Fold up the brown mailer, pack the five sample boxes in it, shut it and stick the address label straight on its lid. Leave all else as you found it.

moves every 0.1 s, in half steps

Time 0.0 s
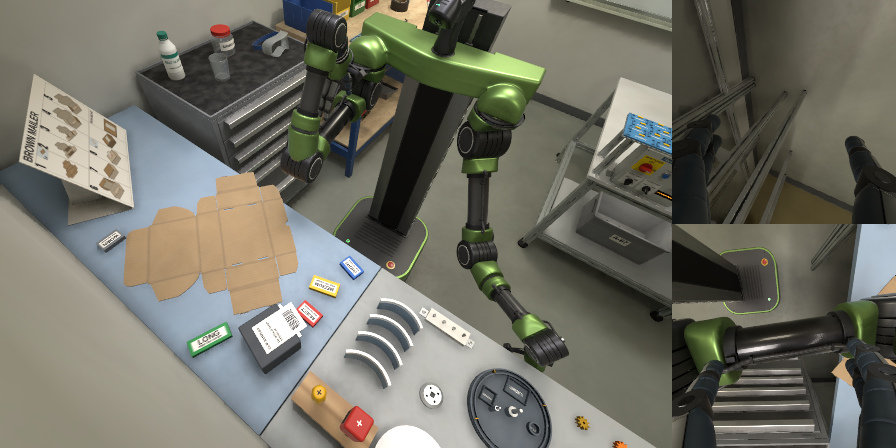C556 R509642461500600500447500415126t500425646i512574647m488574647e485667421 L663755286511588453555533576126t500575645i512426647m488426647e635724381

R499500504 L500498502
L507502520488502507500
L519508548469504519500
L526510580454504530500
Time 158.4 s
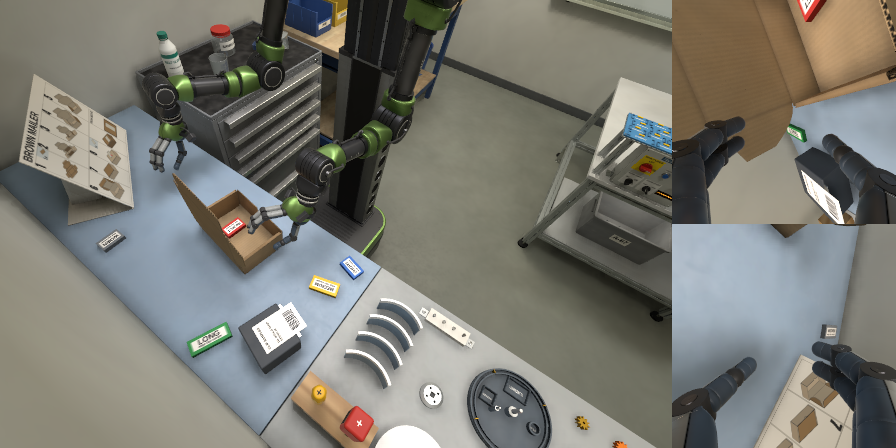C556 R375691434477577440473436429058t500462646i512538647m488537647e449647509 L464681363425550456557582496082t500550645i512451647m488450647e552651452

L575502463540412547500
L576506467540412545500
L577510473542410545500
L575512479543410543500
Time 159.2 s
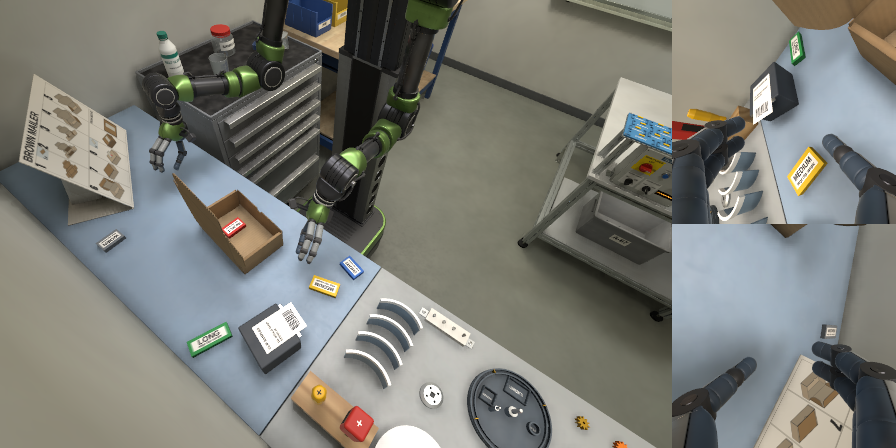C556 R375691434477577440473436429058t500462646i512538647m488537647e449647509 L491685354472556422471572563082t500550645i512451647m488450647e558651458

L561522511551414537500
L556522516553414538500
L551522519553412536500
L549520520553412536500
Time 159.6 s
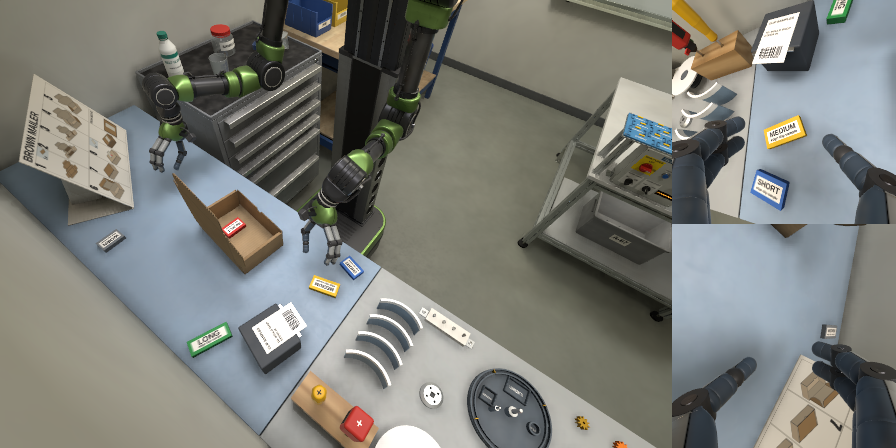C556 R375691434477577440473436429058t500462646i512538647m488537647e449647509 L500689356495576435427542554082t500550645i512451647m488450647e558651458

L549518520552412533500
L549518520552410533500
L550516516550410531500
L551516512548408530500
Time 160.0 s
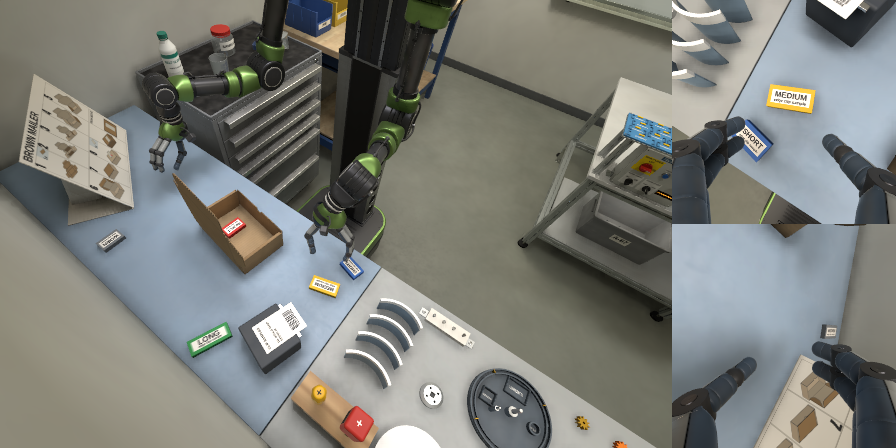C556 R375691434477577440473436429058t500462646i512538647m488537647e449647509 L509693360507592461403514517082t500550645i512451647m488450647e558651457

L554516505545406527500
L560518500543404527500
L565518493539404526500
L575522488535402525500
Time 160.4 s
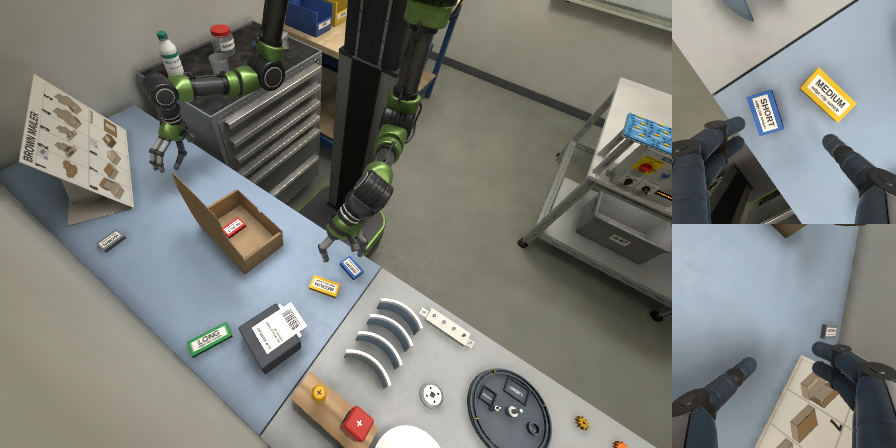C556 R375691434477577440473436429058t500462646i512538647m488537647e449647509 L519696360505599489407501464082t500550645i512451647m488450647e558651454

L565520487528418519500
L541512492516448512500
hold
L506500501
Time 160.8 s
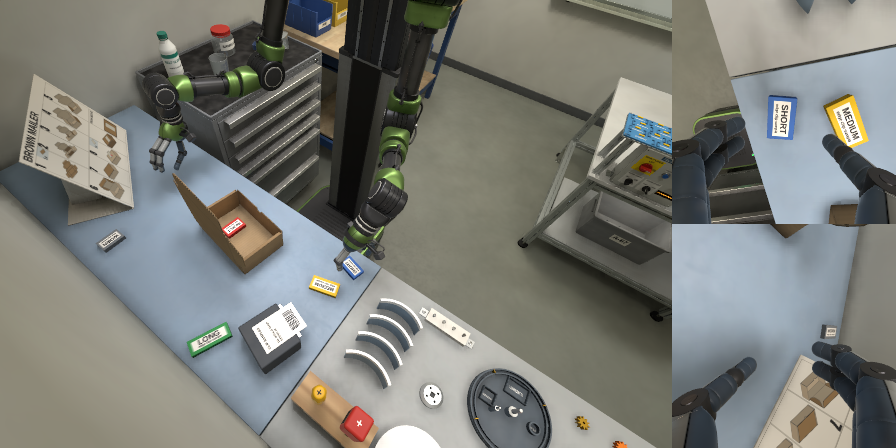C556 R375691433477577440473436428058t500462646i512538647m488537647e449647509 L525699358500600500421500438082t500550645i512451647m488450647e558651453

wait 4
L500500502
hold
hold
Lt500491500i500508500m500507500
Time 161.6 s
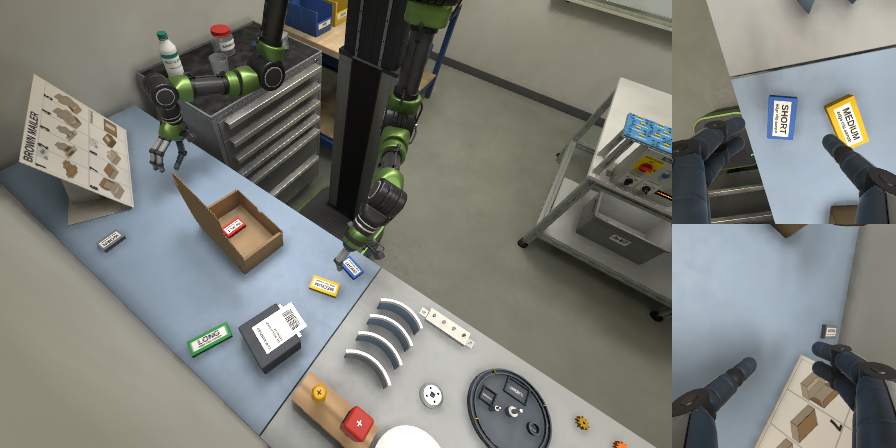C556 R375691434477577440473436429058t500462646i512538647m488537647e449647509 L525699358500600500421500438082t500550645i512451647m488450647e558651454

Lt500488500i500512500m500511500
Lm500511500
Lt500495500i500505500m500504500
Lt500498500i500502500m500504500
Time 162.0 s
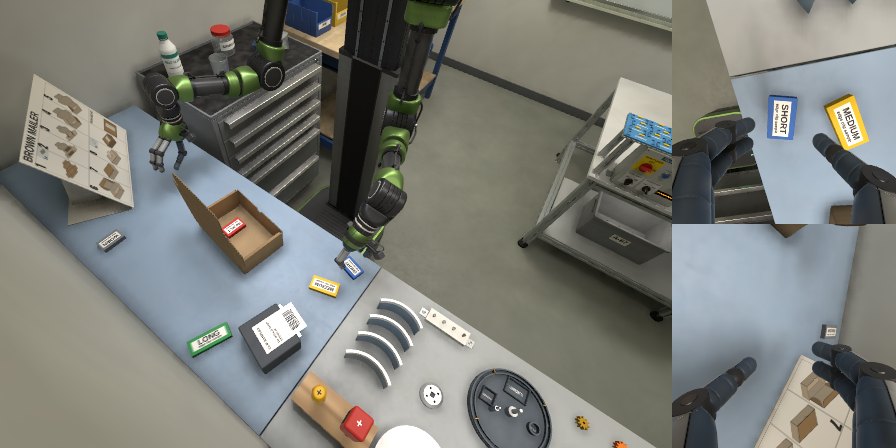C556 R375691434477577440473436429058t500462646i512538647m488537647e449647509 L525699358500600500421500438060t500539645i512462647m488460647e558651454

Lt500496500i500503500
L503512505t500499500i500501500
L505538505502498500500
L506558508
L505562505
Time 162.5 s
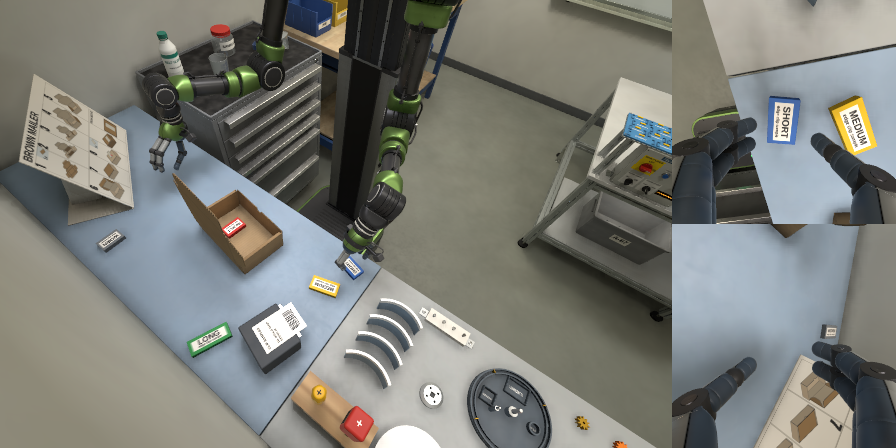C556 R375691434477577440473436429058t500462646i512538647m488537647e449647509 L526704359500600500422500438057t500537645i512463647m488462647e558651454

L503556503
L501550502
L501538502
L501522502
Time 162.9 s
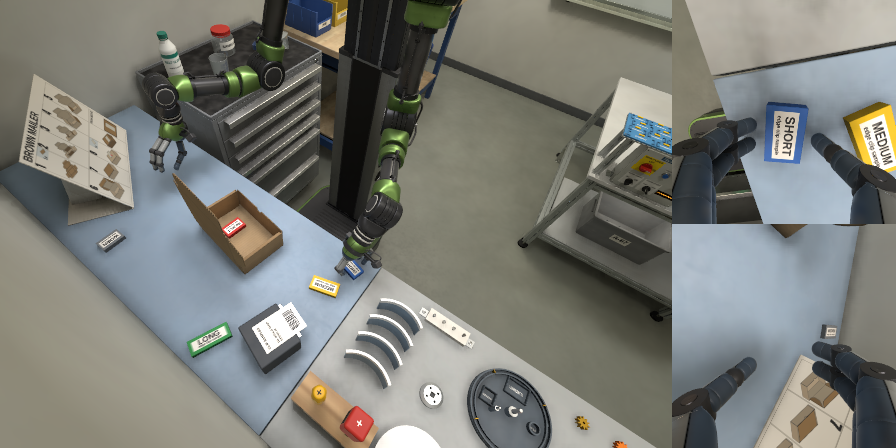C556 R375691434477577440473436428058t500462646i512538647m488537647e449647509 L526713359500600501422500437058t500538645i512463647m488462647e558651454

hold
hold
hold
Lt500495500i500505500m500505500
hold
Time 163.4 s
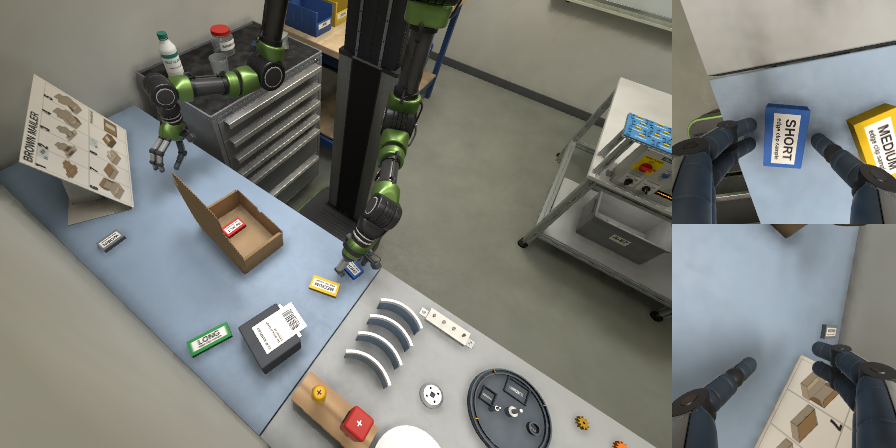C556 R375691434477577440473436429058t500462646i512538647m488537647e449647509 L526714359500600501422500437057t500537645i512464647m488463647e558651454

Lt500495500i500505500
Lt500495500i500505500m500505500
Lt500495500i500505500m500506500
Lt500495500i500505500
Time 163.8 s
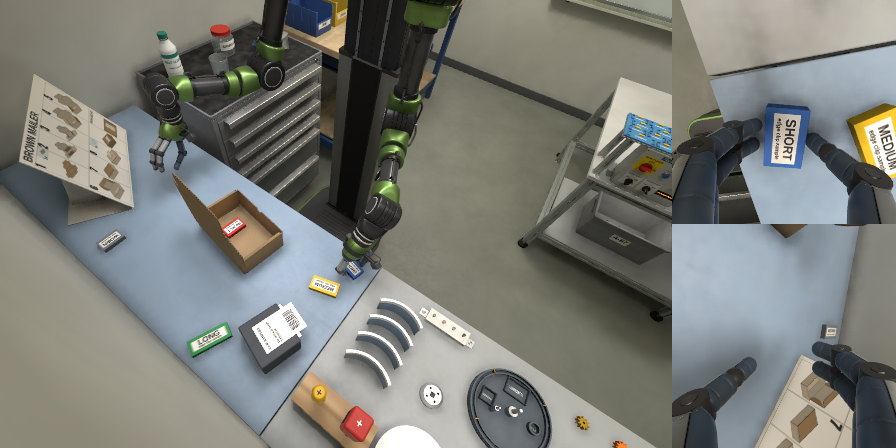C556 R375691434477577440473436429058t500462646i512538647m488537647e449647509 L526714359500600501422500437046t500532646i512469647m488467647e558651454

Lt500495500i500505500m500506500
Lt500495500i500505500m500506500
Lt500501500i500501500m500506500
Lt500496499i500503499m500503499
Lt500490497i500508498m500507498
